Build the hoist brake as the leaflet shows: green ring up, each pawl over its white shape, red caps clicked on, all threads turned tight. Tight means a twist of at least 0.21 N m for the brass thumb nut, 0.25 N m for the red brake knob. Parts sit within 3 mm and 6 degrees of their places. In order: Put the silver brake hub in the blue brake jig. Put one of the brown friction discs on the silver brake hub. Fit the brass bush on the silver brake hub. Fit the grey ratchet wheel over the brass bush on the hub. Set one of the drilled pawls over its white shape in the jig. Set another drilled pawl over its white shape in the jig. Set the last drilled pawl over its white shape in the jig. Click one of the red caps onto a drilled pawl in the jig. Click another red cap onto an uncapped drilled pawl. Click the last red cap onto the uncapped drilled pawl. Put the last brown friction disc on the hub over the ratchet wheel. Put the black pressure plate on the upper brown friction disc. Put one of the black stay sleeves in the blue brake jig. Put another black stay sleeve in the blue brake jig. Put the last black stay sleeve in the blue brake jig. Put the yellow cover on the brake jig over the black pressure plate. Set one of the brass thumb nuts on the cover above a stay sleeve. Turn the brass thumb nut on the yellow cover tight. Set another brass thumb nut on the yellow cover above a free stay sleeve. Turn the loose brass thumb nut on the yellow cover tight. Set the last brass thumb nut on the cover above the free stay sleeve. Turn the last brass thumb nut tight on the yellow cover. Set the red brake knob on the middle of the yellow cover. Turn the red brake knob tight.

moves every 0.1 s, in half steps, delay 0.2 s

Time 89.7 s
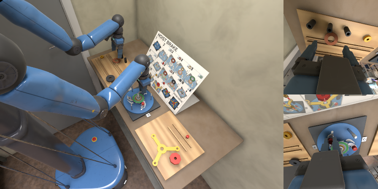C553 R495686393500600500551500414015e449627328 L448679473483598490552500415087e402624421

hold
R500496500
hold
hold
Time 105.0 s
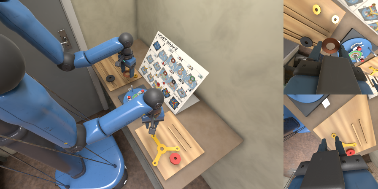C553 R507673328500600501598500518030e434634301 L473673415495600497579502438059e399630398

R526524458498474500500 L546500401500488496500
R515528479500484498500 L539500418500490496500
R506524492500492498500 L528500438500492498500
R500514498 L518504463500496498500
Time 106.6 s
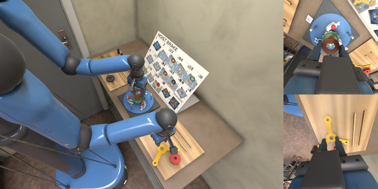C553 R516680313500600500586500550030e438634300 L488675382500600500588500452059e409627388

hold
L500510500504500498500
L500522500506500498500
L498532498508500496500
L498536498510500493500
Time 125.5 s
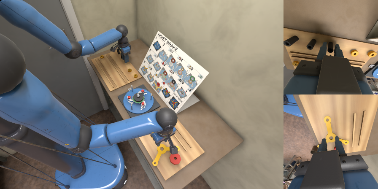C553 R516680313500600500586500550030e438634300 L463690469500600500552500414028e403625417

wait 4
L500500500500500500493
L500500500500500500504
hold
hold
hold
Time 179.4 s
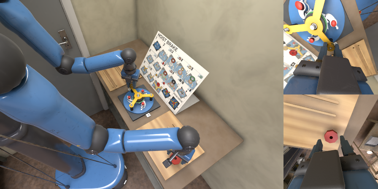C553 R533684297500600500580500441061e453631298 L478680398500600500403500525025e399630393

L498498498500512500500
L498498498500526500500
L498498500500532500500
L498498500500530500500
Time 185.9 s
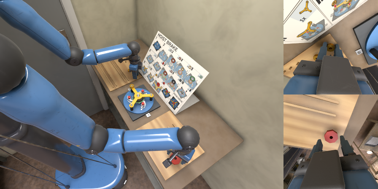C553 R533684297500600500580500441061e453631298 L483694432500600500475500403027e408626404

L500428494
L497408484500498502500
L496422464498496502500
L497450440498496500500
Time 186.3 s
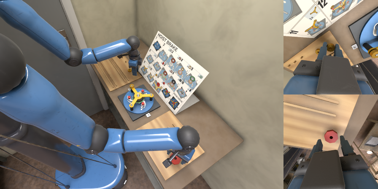C553 R533684297500600500580500441061e453631298 L483682431501600501475501403027e407627404

L497476414500496500500
L494494396500496502500
L494500388500496500500
L493500384498496500500
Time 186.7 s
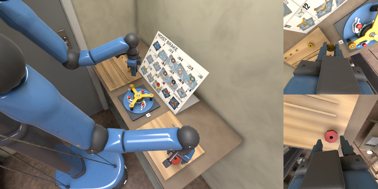C553 R533684297500600500580500441061e453631298 L482673416500600501478501402027e405628399

L491500382498494500500
L491500384
L492500388498496500500
L494500398498496500500
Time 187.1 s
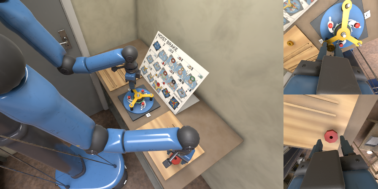C553 R533684297500600500580500441061e453631298 L480673390500600501482501402027e402629392

L495500416
L496502438500498500500
L498506462
L499508482
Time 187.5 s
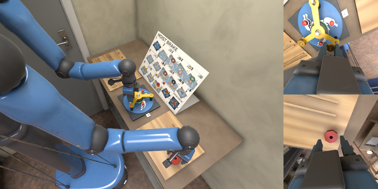C553 R533684297500600500580500441061e453631298 L479673369500600501484501401027e402629386

L500506494
hold
hold
hold
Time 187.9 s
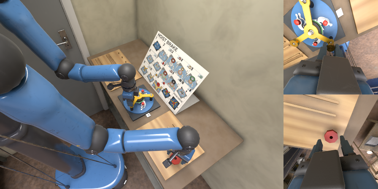C553 R533684297500600500580500441061e453631298 L479675365500600501485501401027e402629384

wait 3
L502506498
L502512498
L500514500
L500514500500500498500
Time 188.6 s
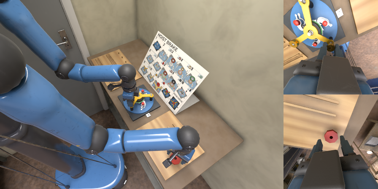C553 R533684297500600500580500441061e453631298 L479676365500600500485500401027e402629384

L500514500
L500512500500508500500
L500508500500546500500
L500502500500588500500
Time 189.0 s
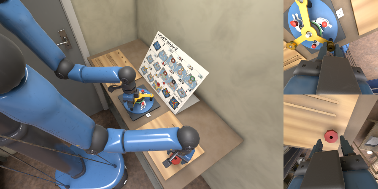C553 R533684297500600500580500441061e453631298 L479679365501600500484501401027e402629384

L500502500502606502500
L500502500502600500500
L500502500500562500500
L500502500500522500500
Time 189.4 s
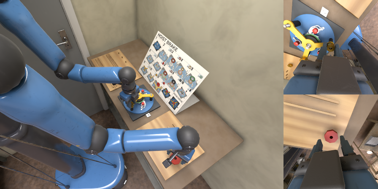C553 R532684297500600500580500441061e453631298 L479679365500600500428501430027e402629384

hold
hold
L500500500
hold
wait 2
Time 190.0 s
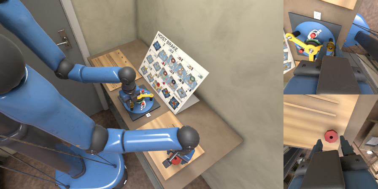C553 R533684297500600500580500441061e453631298 L479679365501600500417501445027e402629384

L500500500500500500510
L500500500500500500507
hold
hold
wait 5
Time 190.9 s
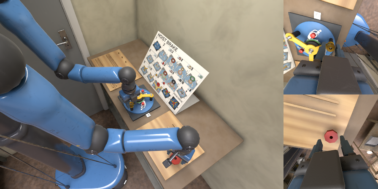C553 R533684297500600500580500441061e453631298 L479679365501600500417501445034e402629384

hold
L500484500
L496470502498500502500
L483480511492500504500
L475498515486500507500
L497510484499500510500
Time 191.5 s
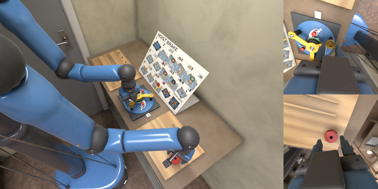C553 R533684297500600500580500441061e453631298 L478675365500600499417499445034e402629384

L525512448513500509500
L513512441518502501500
L483514457518502491500
L463514488507500484500
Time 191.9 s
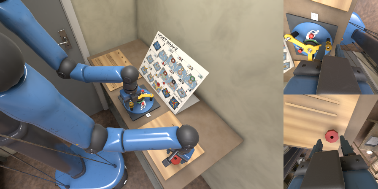C553 R532683298500600500580500441061e453631298 L479676361494600501417496445034e406628383

L455512519493500482500
L460510544483500491500
L475510556478500501500
L503508546483500513500
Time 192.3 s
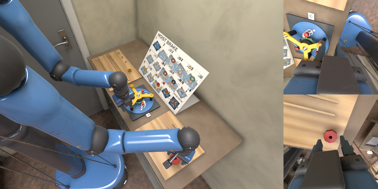C553 R533684297500600500580501441061e453631298 L473677360507600504417508445034e396631383

L529508522491500521500
L545508481505500522500
L545510445515500515500
L517512439518500503500
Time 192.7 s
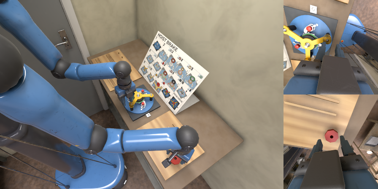C553 R532683297500600500580500441061e453631298 L475676367498600494417495445034e397631386

L481514457518500491500
L461512490505502484500
L453510521493502482500
L461510546483500491500
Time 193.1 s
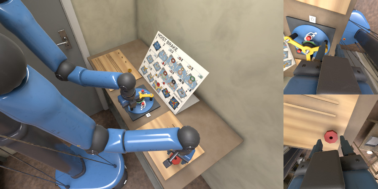C553 R533684297500600500580501441061e453631298 L477677357500600508417504445034e404628380

L479510553478500501500
L507508544483500511500
L531508522493500520500
L545508481505500522500
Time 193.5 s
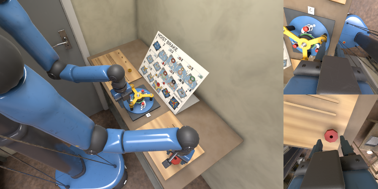C553 R532683297500600500580500441061e453631298 L471677365506600495416502445034e391632386

L545510445515500517500
L515512439518500505500
L481514457518500491500
L461512488507502484500
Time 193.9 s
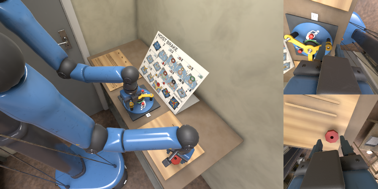C553 R532684298500600500580500441061e453631298 L479677361494600501417495445034e406628383

L453510521493502482500
L460510544483500489500
L477510555478500499500
L507508544483500513500
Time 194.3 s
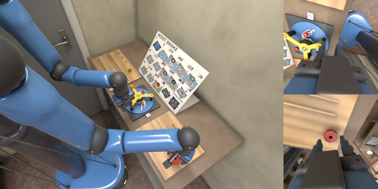C553 R533684297500600500580500441061e453631298 L472677360507600504416507446034e396631383

L533506520491500523500
L547508481505498522500
L547510445515500515500
L517512441518500503500
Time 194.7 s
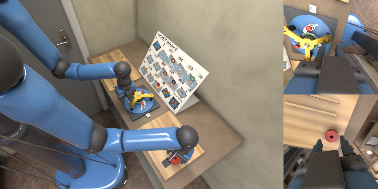C553 R532683297500600500580500441061e453631298 L475677367498600494417495445033e397631386

L483514457518500491500
L461512490507502484500
L453512519493502482500
L460510544483500489500
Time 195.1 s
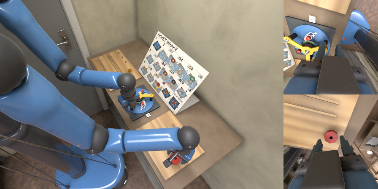C553 R533684297500600500580500441061e453631298 L477677357499600508417504445034e404628380

L477510555478500501500
L507508546483500513500
L531508524491500521500
L545508481505498522500
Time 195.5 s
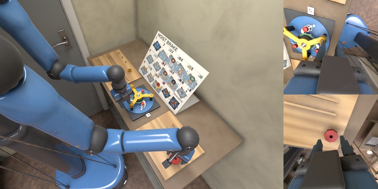C553 R532683297500600500580500441061e453631298 L471677365506600495416502445034e391632386

L545510445515500515500
L515512439518502503500
L483514455518500493500
L481512475510500493500
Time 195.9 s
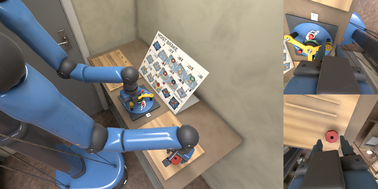C553 R532684298500600500580500441061e453631298 L479677361494600501417496445034e406628383

hold
hold
hold
L479510513496500492500
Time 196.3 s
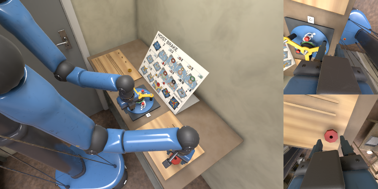C553 R532684297500600500580500441061e453631298 L477678356499600508417504445034e404628380

L460510530491500484500
L461512548483500489500
L477508555480500499500
L507500544486500509500
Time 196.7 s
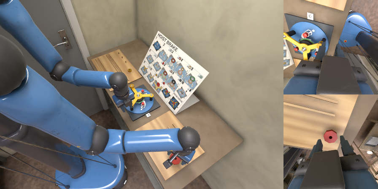C553 R533684297500600500580501441061e453631298 L472678360507600503417507445034e396631383

L535492520497500512500
L546490497505500510500
L537496486508500506500
L519512487508500502500
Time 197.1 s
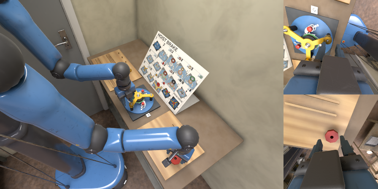C553 R532684298500600500580500441061e453631298 L475677367502600496416499445034e395631386

L502522496
L496516500500500500500
hold
hold
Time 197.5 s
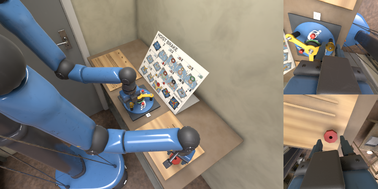C553 R533684297500600500580500441061e453631298 L479680365500600500416500445034e402629384

hold
hold
hold
hold
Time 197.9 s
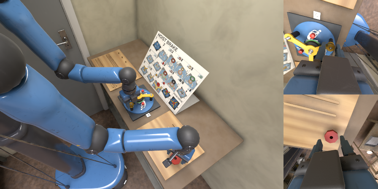C553 R533684297500600500580500441061e453631298 L479680365500600500416500445034e402629384

hold
L498500500
hold
hold
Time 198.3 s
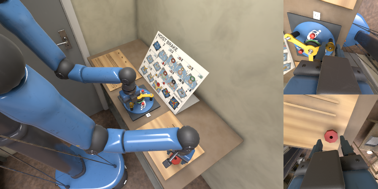C553 R532684297500600500580500441061e453631298 L479680365500600500416500445034e402629384

L500500500500500500479
hold
hold
hold
hold
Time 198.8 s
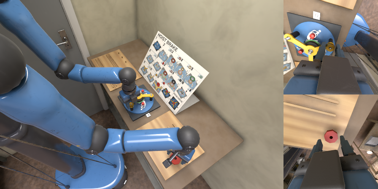C553 R533684297500600500580500441061e453631298 L479680365500600500416500445034e402629384

hold
hold
hold
L498500498500516500500
L498500498500532500500
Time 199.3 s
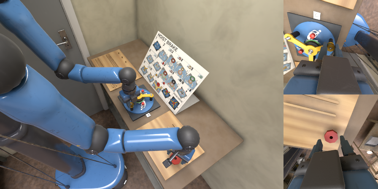C553 R533684297500600500580500441061e453631298 L479680365500600500416500445025e402629384

L498500498500538500500
L498500498500538500500
L498498498500524500500
hold
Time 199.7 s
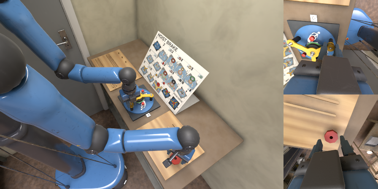C553 R533684297500600500580500441061e453631298 L479680365500600500408500462025e402629384

hold
L498498498500504500510
L498500498500504500509
hold
hold
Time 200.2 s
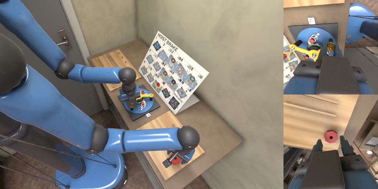C553 R533684297500600500580500441061e453631298 L479680365500600500404500470025e402629384

L500498500
hold
hold
hold
hold
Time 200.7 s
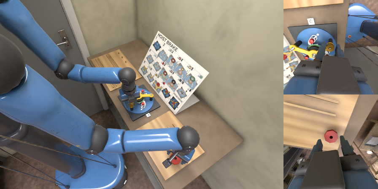C553 R532684297500600500580500441061e453631298 L479680365500600500404500472034e402629384

hold
L500482500500500500504
L500466504500498500500
L497470522500494500500
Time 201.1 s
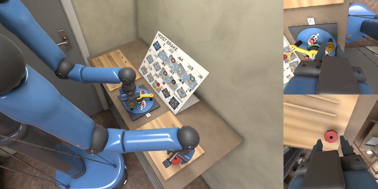C553 R533684297500600500580500441061e453631298 L479679365500600500404500472034e402629384

L495482546500488500500
L492490577500480500500
L492496601500472500500
L490500611500466500500
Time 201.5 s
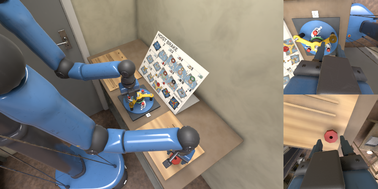C553 R533684297500600500580500441061e453631298 L478674372500600500406500465038e401630386

L490502613500464500500
L491500615500462500500
L491498615502458502500
L490500613502458502500
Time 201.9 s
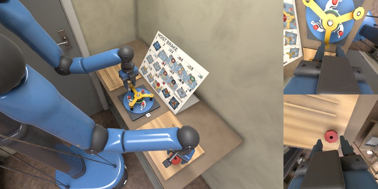C553 R533684297500600500580500441061e453631298 L476674397500600499418500442038e398631392

L492500613502458500500
L491500615502460500500
L490500611502462500500
L492502599502466500500
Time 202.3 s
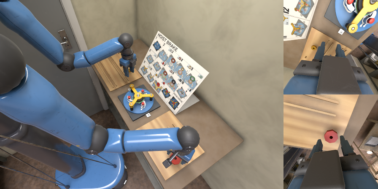C553 R533684297500600500580500441061e453631298 L474674422500600499441500419038e399630398

L493510583500472500500
L495532556500478500500
L498552532502484500500
L499548514502492500500
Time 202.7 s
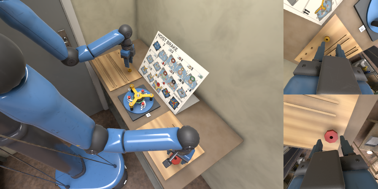C553 R533684297500600500580500441061e453631298 L472676443500600499463499407038e402628406

L500532504502496500500
L500516500
L500504498
hold
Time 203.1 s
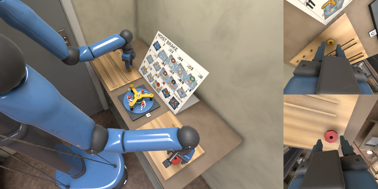C553 R533684297500600500580500441061e453631298 L472685446500600500468500405038e402628407

hold
hold
L500502500500482500500
L500504500500464500500
L500506500500454500500
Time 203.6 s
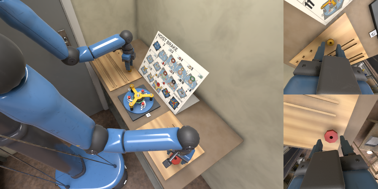C553 R533684297500600500580500441061e453631298 L472685445500600500468500405038e402628407

L500508500500448500500
L500510500500448498500
L500512498500450498500
L498520498500458500500
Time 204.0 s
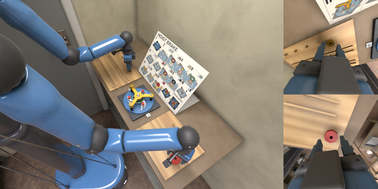C553 R533684297500600500580500441061e453631298 L472687445500600500502500400038e402628407

L498528500500472500500
L500526500500486500500
L500518500
L500508500
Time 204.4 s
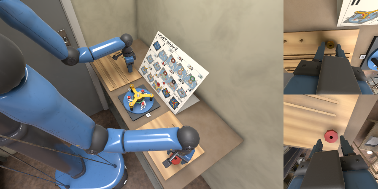C553 R533684297500600500580500441061e453631298 L472691445500600500532500405038e402628407

hold
hold
hold
hold
hold
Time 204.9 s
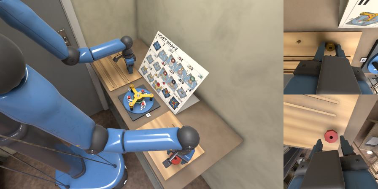C553 R533684297500600500580500441061e453631298 L472694445500600500534500406038e402628407

L500500502
hold
hold
hold
L500498500500500500479
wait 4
